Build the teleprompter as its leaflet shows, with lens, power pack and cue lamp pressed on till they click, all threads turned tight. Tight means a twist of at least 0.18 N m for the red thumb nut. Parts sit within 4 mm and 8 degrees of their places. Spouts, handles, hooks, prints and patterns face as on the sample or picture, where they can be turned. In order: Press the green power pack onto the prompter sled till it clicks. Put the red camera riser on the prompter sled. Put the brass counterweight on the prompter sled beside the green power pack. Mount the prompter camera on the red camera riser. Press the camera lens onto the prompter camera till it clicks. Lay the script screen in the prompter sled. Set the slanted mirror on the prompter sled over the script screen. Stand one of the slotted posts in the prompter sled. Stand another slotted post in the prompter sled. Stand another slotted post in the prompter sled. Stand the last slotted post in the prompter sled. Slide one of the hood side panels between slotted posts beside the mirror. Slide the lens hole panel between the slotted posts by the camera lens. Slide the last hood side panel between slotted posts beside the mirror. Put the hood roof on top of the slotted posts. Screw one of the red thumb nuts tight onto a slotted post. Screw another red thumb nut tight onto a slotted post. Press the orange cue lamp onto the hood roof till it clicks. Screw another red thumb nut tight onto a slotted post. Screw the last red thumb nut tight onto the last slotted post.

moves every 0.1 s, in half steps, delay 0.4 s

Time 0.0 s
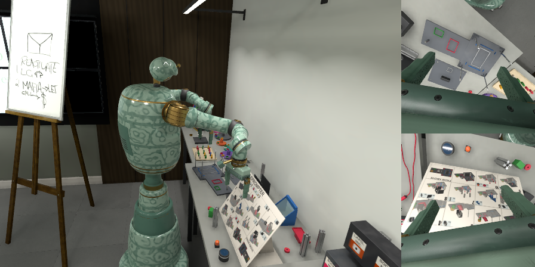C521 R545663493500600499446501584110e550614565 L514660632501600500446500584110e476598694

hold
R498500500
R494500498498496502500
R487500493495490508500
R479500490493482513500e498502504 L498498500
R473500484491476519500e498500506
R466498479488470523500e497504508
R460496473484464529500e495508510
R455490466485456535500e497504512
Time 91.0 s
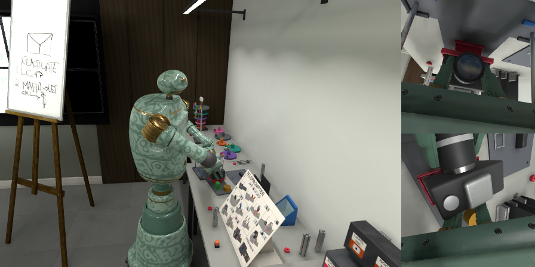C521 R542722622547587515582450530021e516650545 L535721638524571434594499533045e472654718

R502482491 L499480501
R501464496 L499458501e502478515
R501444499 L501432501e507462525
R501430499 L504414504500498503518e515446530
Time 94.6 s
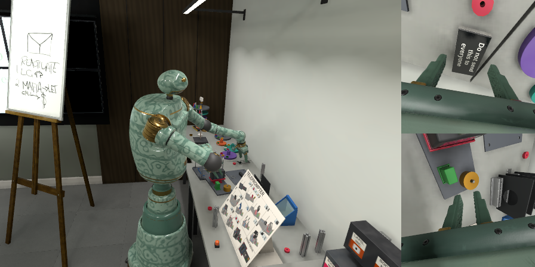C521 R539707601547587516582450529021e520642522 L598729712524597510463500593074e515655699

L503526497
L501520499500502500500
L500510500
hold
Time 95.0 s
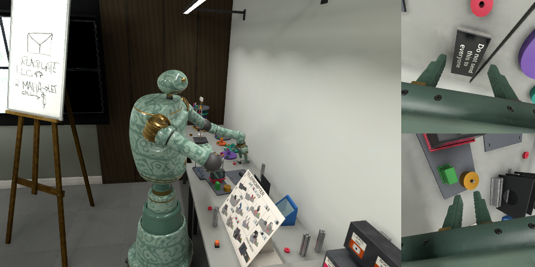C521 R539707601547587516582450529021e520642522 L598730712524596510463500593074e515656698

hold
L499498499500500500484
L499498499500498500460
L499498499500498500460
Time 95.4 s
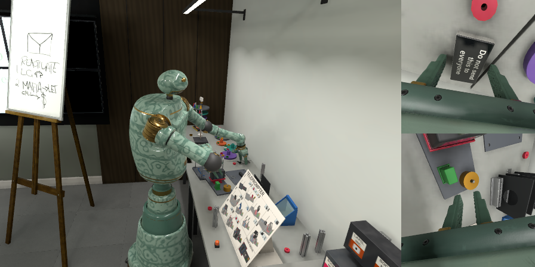C521 R539707601547587516582450529021e520642522 L598734712524596510464500593074e518656695

L499500499500500500490
L500500500500500500490
L499496499500500500490
L496480499
L490460496
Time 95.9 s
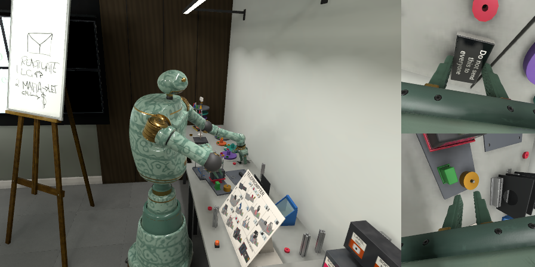C521 R539707601547587516582450529021e520642522 L598734711524597510463500593051e517656695

L471444484
L453436471
L436438460500502500500
L426442454
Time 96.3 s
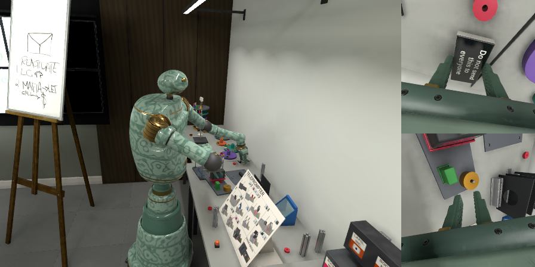C521 R539707601547587516582450529021e520642522 L598732711524596510463500593051e516656697

L419444450
L419444450
L417444448
L419444450499502501500
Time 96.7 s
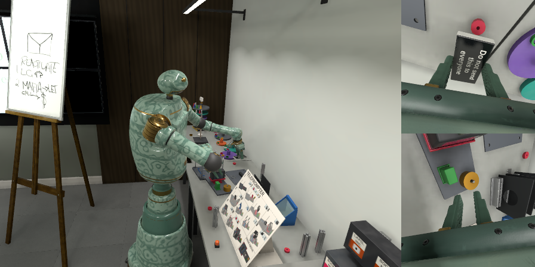C521 R539707601547587516582450529021e520642522 L585718703525596511464499593051e501653711

L419444450
L420444451
L419444450
L417450448
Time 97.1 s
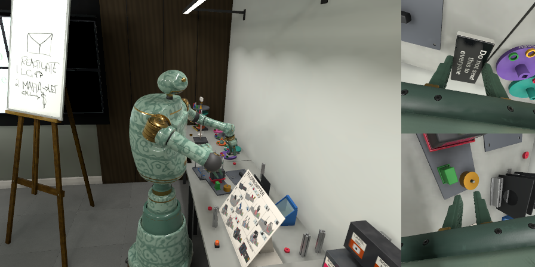C521 R539707601547587516582450529021e520642522 L568706693525596510464500593051e492642722

L416474447e495452514
L419506450499502501500e489496503
L429544456
L440572464
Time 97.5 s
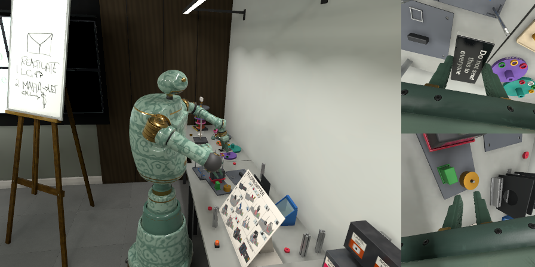C521 R539707601547587516582450529021e520642522 L554696684526596510465500594051e489630727

L446588467
L448588468
L453584471
L462574476500502500500
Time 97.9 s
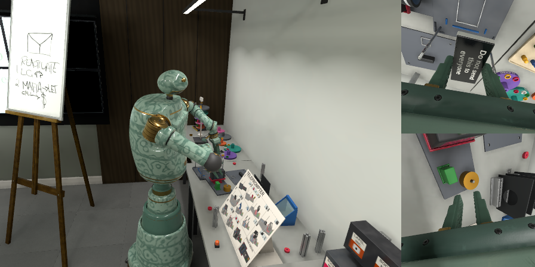C521 R539707601547587516582450529021e520642522 L538701674525596509466500594051e487628728

L472560483
L484542491
L493522496
hold
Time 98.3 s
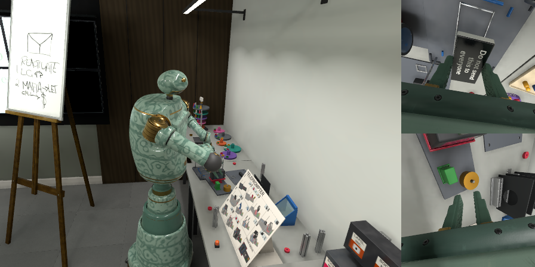C521 R539707601547587516582450529021e520642522 L528719668525596509466500594051e478646722

hold
hold
L500504500
L501510499
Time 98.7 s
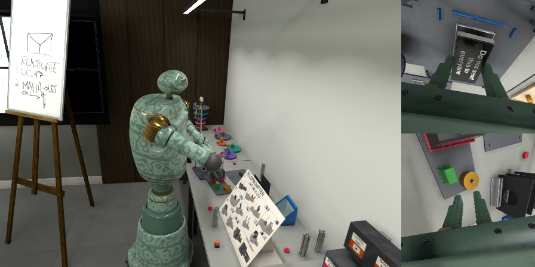C521 R539707601547587516582450529021e520642522 L525727666525596509466500594051e473653719

L501510499
L501508501
L500506500
L499506499
L499506499
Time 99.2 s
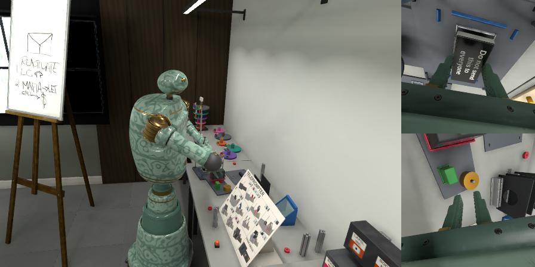C521 R539707601547587516582450529021e520642522 L526729666525596509466500594051e473653718

L499506501
hold
hold
hold
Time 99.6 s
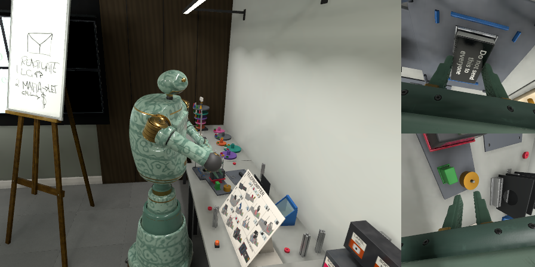C521 R539707601547587516582450529021e520642522 L526730666525596509466500594051e473654718

hold
hold
L500500500
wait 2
R500484500 L500502500500498500510
R500470500 L500498500
R500476500 L500482500500500500500
L504462501500504500500
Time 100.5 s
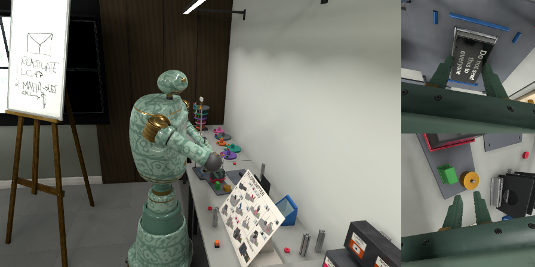C521 R539707601547587516582450529021e520642522 L526731666525596509466500594051e473654717

R499498499 L520450505501512501500
L537446510502520504473
L550454513502528504500
L560464517503532506500
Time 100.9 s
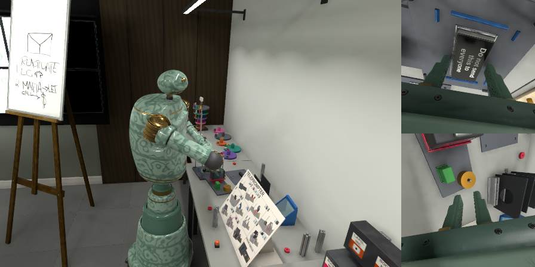C521 R539703601547587516582450529021e521640522 L526729666525596509466500594061e473654718

L562472519502534507500
L562472519502534507500
L563472517503536506500
L563472517503536506500
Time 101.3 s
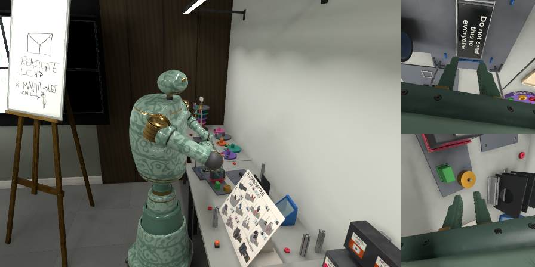C521 R539703600547587516582450529021e521640521 L534719668524597506482498598034e480647722

L562472519503534506500
L562472519503534506500
L562472519502536507500
L563472517502536507500
